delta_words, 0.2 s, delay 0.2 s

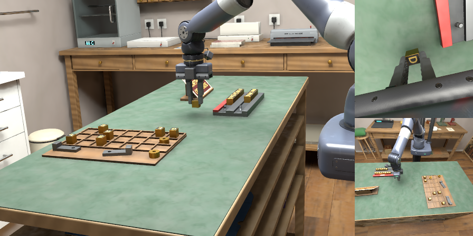R 40 333 1424, 1 100 0, 93 0 -38, 23. Base. Camera 1243, -2 26 96, 100 6 0

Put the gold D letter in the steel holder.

R right 66 up 26 away 20 tipaway 0 close 23 B500500500
